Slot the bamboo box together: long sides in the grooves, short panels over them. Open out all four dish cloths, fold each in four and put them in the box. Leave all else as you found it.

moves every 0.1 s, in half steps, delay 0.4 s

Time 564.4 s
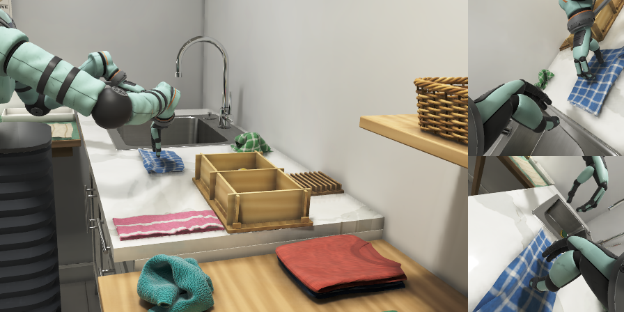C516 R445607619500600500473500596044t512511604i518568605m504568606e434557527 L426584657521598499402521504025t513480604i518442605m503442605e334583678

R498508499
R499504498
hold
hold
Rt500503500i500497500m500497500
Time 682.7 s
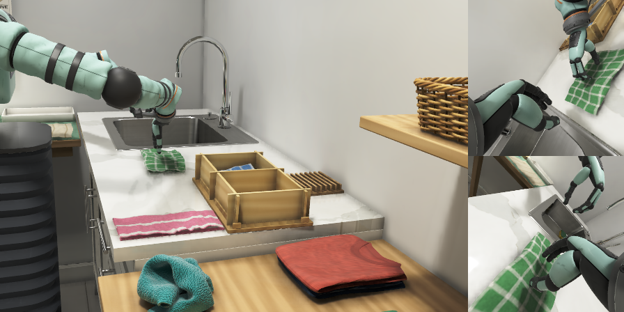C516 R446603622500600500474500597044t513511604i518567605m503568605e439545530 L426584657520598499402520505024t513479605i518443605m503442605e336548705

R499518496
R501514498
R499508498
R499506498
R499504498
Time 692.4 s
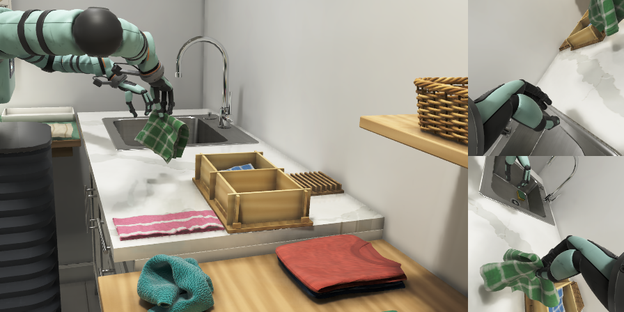C516 R456570583508599494550501587000t510529605i516541605m504543605e437514492 L426584657520598499402520505024t513479605i518443605m503442605e336548705

R514498454495520496500
R515498455497522497500
R515500455497520497500
R514500454497520495500
R513498456497522495500
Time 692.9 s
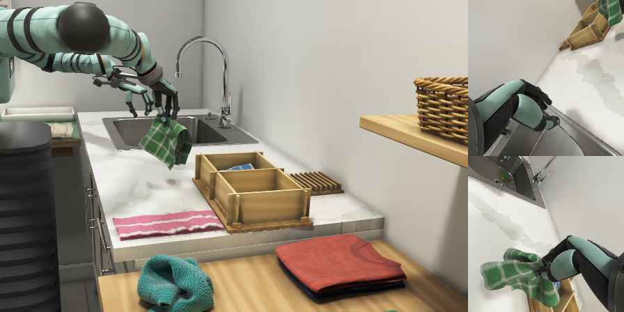C516 R461571570510599489566501575000t510529605i516541605m504543606e433512485 L426584657520598499402520505024t513479605i518443605m503442605e336548705

R515498456495522496500
R515500455495520496500
R516500453497516497500
R519500451497514497500
R521500450495514496500
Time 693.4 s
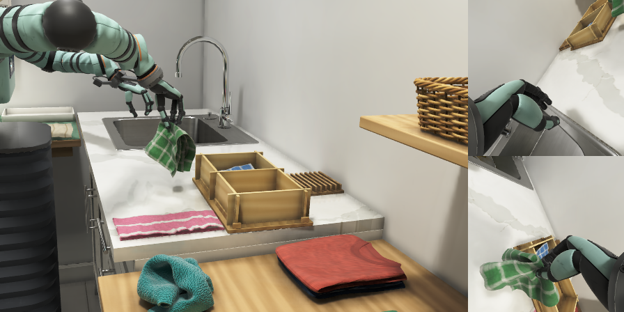C516 R465571557511598484580501560000t510529605i516541605m504543606e429510479 L426584657520598499402520505024t513479605i518443605m503442605e336548705

R521500450495514496500
R521502450494514498500
R521502450494512498500
R521500450495512496500
R521500450497512497500
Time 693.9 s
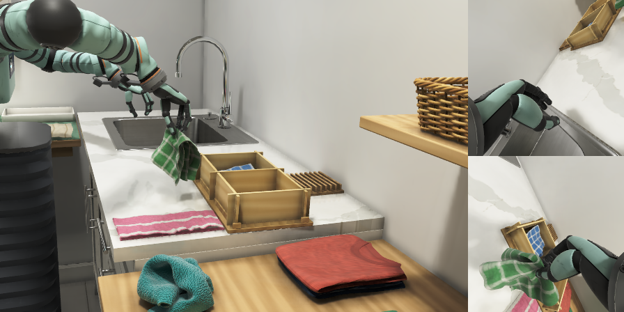C516 R471572544511597479588500547000t510529605i516541605m504543606e424509473 L426584657520598499402520505024t513479605i518443605m503442605e336548705

R521500450496512499500
R523500450494512498500
R522500452495514496500
R520500452495514496500
R516500461497510497500
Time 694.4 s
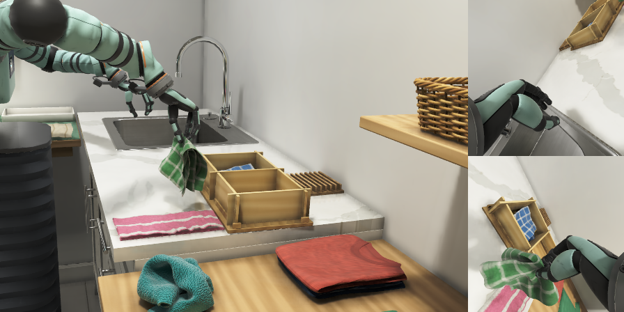C516 R477573529509596474593501537000t510529605i516541605m504543606e419508469 L426584657520598499402520505024t513479605i518443605m503442605e336548705

R510498474496506499500
R504498487
hold
R498496499501500498500
hold
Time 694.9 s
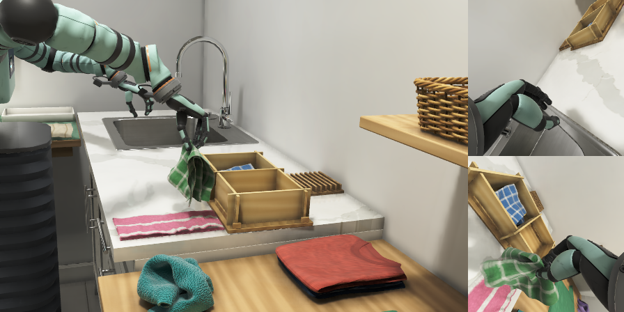C516 R482574518508595469596501527000t510529605i516541605m504543606e417507466 L426584657520598499402520505024t513479605i518443605m503442605e336548705

hold
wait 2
R498498501
hold
R498496501
hold
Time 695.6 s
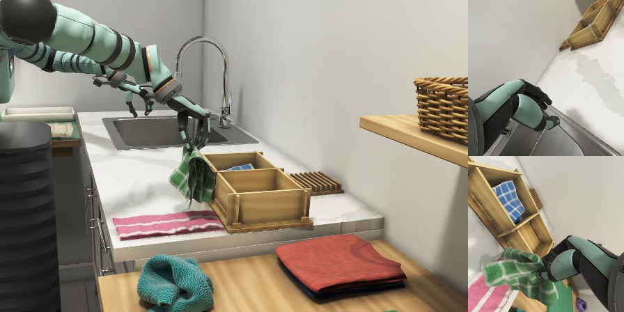C516 R482574517509595469596500527000t510529605i516541605m504543606e416507466 L426584657520598499402520505024t513479605i518443605m503442605e336548705

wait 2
R503500503
R510506507502500501500e512502510
R517512513e518504516
R522514517502500501500
R527512516
R528512512499502502500
R528512510
